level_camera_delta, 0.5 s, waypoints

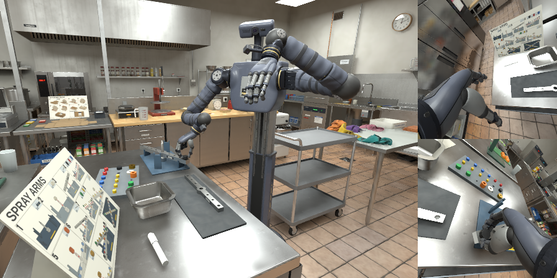R -125 405 1162, 0 100 0, -99 0 -15, 22, tips 15 28 124, 24 65 125, 6 65 125, -10 43 56, -22 42 51. L 159 65 773, 0 100 0, 59 0 81, 96, tips 15 12 123, 21 -106 124, 4 -106 125, -13 -107 122, -28 -104 102. Base. Camera 1392, 0 26 97, 100 -1 0

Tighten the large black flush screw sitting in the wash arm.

R500500499501444500510t500496500i500505500m500505500r500500503l501499503 L500500500 B500500500
